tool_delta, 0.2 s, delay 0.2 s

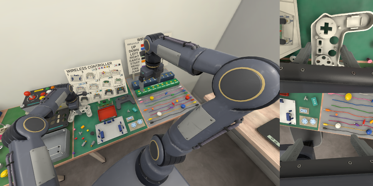R 59 404 420, 0 100 0, 80 0 60, 110. L -454 683 437, -1 100 1, 33 1 -94, 65. Base. Camera 1528, 0 75 66, 100 0 0

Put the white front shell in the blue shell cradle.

R500500500500500500500 L528527481500500499489 B500500500
